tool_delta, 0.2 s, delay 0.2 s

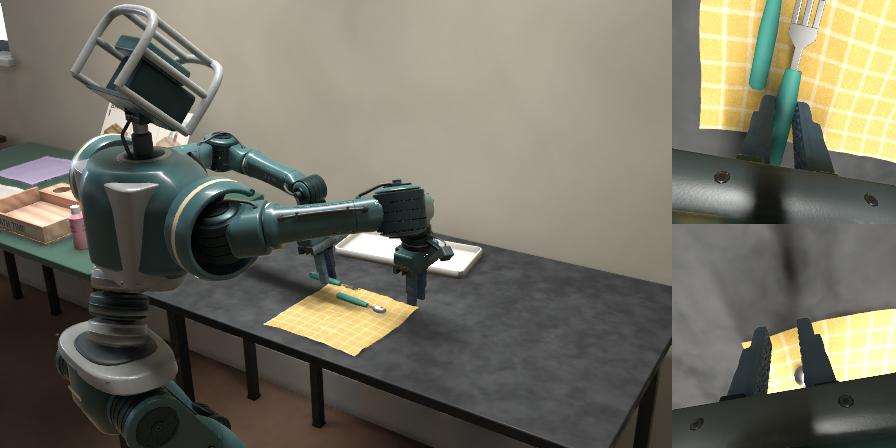R 148 774 1460, 0 100 1, -61 1 -79, 24. L -45 773 1571, 16 98 -12, -61 0 -80, 16. Base. Camera 1620, -1 38 93, 100 3 0

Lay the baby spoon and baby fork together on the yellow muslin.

R550500499501501500500 L547501553500501500496 B500500500
